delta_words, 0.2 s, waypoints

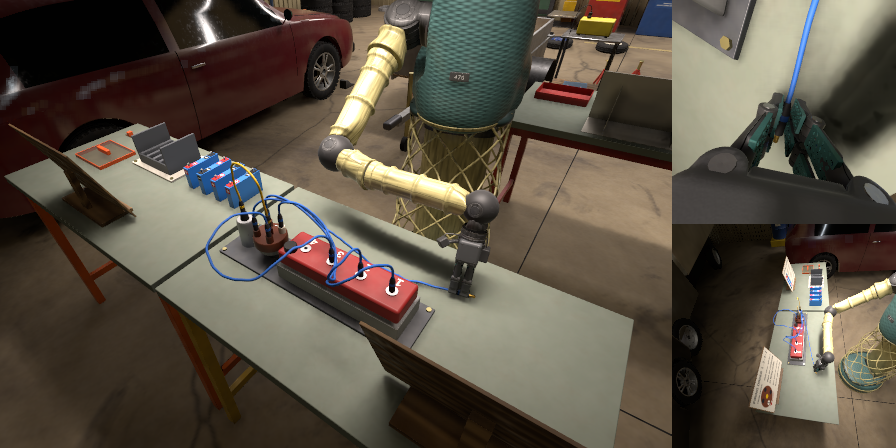R 306 791 694, -14 95 -29, 39 32 86, 14. Camera 815, -2 63 78, 100 4 0

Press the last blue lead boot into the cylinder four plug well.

R right 1 up 22 tipaway 0 close 14
